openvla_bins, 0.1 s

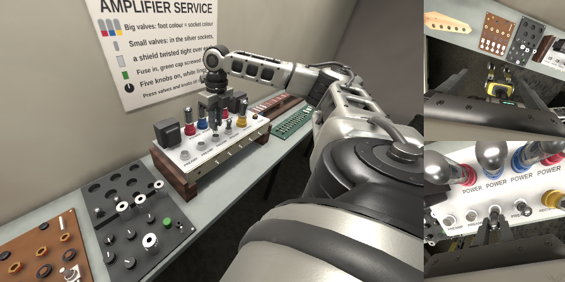R 13 -61 571, 0 79 61, 74 -41 54, 21. L -351 -78 -33, 0 79 62, 67 -46 59, 110. Base. Head -48 38. Camera 497, 0 -79 -61

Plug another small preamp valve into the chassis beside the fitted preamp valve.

128 128 128 128 128 128 0 128 128 128 128 128 128 255 128 128 128 128 128
